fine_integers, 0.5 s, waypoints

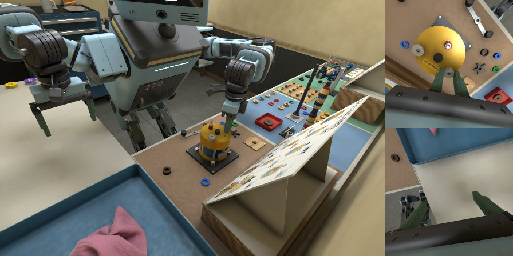R 295 -439 211, 0 0 -100, 0 -100 0, 110. L 514 4 130, 0 0 -100, -45 90 0, 23. Base. Camera 862 -513 577, -57 55 -61, 66 75 6
29477,-43925,21060,-31411,9,-12,11000,51418,436,13019,7180,-30530,16,2272,0,0,0

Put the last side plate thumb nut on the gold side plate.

29464,-43911,21072,-31413,11,-13,11000,51286,372,12913,-9646,-29867,2,1322,0,17,1
